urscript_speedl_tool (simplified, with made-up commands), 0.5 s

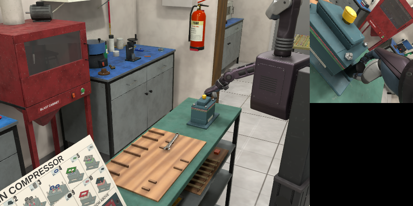R 320 704 1652, -1 100 1, -96 -1 27, 26, tips 15 18 104, 18 57 105, 7 56 104, -9 36 47, -18 35 43. Base. Camera 775, 0 39 92, 100 0 0

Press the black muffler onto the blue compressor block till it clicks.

speedl(in_tool([0.000, 0.001, -0.019, 0.00, 0.00, 0.00]), a=5)
rq_move(220)
set_thumb([-0.001, -0.006, 0.006])
set_index([0.001, 0.004, 0.002])
set_middle([0.001, 0.005, 0.004])
set_ring([0.000, 0.000, 0.000])
set_little([0.000, 0.000, 0.000])
set_base([0.000, 0.000, 0.000])
